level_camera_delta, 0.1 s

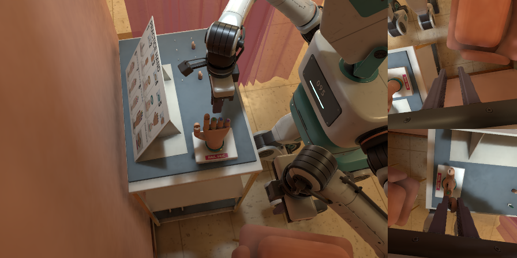R 55 700 437, 0 100 1, -13 -1 99, 18. L 196 722 163, 1 100 -1, 14 -1 -99, 25. Base. Camera 1742, -1 89 46, 100 1 0

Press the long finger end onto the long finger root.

R498501488499500501490 L500500500500500500500 B500500500
